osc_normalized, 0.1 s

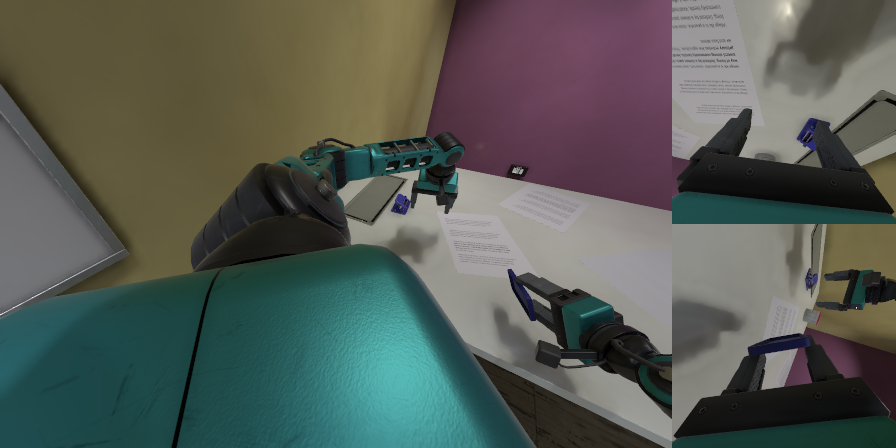R 500 262 101, 19 90 -40, -28 43 86, 54. L 483 592 101, 23 27 -94, -82 57 -4, 86. Camera 61 84 489, 19 77 -61, 97 -24 0

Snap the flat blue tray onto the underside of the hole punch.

[0.006, -0.006, -0.014, 0.050, 0.096, -0.031, 0.06, -0.013, 0.086, -0.007, 0.042, -0.024, -0.012, -0.84]
